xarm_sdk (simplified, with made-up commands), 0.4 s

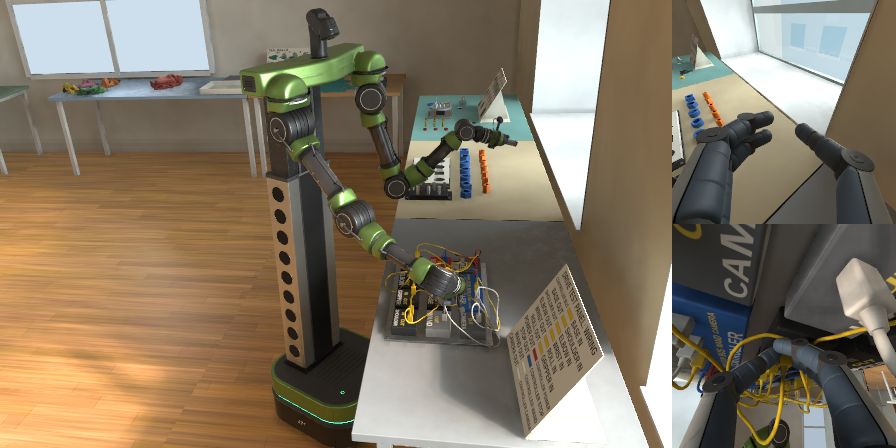R 623 -130 53, -43 44 -79, -57 -81 -13, 0, tips 0 -12 144, 12 -2 143, -12 14 147. L 470 635 348, 15 93 -35, 98 -19 -10, 24, tips 0 21 145, 12 -20 146, -12 -20 147. Base. Camera 1445 -1618 1147, -59 69 -43, 78 63 -6
right.set_servo_cartesian([622.9, -130.4, 53.4, -170.4, 36.8, -29.4])
right.set_gripper_position(3)
right.move_thumb(0.0, -11.9, 143.9)
right.move_index(11.5, -2.3, 143.3)
right.move_middle(-11.5, 13.6, 146.8)
left.set_servo_cartesian([469.9, 635.3, 348.3, -163.8, -68.9, 63.6])
left.set_gripper_position(160)
left.move_thumb(0.0, 21.0, 145.3)
left.move_index(11.5, -19.6, 146.4)
left.move_middle(-11.5, -20.2, 146.8)
base.move(0.0, 0.0, 0.0)

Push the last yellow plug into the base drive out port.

right.set_servo_cartesian([621.6, -129.6, 39.6, -170.5, 36.7, -29.4])
right.set_gripper_position(0)
right.move_thumb(0.0, -0.8, 139.8)
right.move_index(11.5, -5.0, 142.5)
right.move_middle(-11.5, 1.1, 142.3)
left.set_servo_cartesian([470.5, 635.4, 347.9, -163.7, -68.9, 63.4])
left.move_thumb(0.0, 20.9, 145.4)
left.move_index(11.5, -19.1, 145.9)
left.move_middle(-11.5, -20.7, 146.1)
base.move(0.0, 0.1, 0.0)
